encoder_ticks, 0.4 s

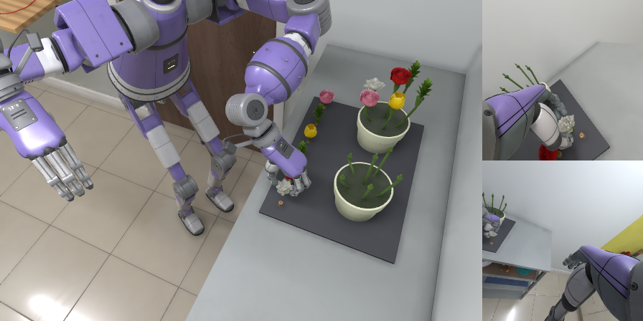R joints 64 98 4 114 -82 89 -155, 390 -393 1196, 0 0 -100, 100 0 0, 96, tips 15 -12 123, 21 106 124, 4 106 125, -13 107 122. L joints 126 9 -106 90 -118 84 -74, 565 -35 949, 0 0 -100, -94 -34 0, 35, tips 15 -21 124, 23 -71 125, 6 -71 125, -10 -41 57. Torso joints 411. Base. Camera 863 -381 1666, -48 36 -80, 65 76 -5
2773,3162,2090,3349,1119,3062,281,96,15,-12,123,21,106,124,4,106,125,-13,107,122,3485,2149,842,3072,707,3000,1202,35,15,-21,124,23,-71,125,6,-71,125,-10,-41,57,411,0,0,2048

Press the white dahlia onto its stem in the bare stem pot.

2773,3163,2091,3349,1119,3062,281,96,15,-12,123,21,106,124,4,106,125,-13,107,122,3556,2250,878,3091,762,3005,1092,20,15,-35,121,23,-64,123,6,-64,123,-10,-43,55,411,0,0,2048
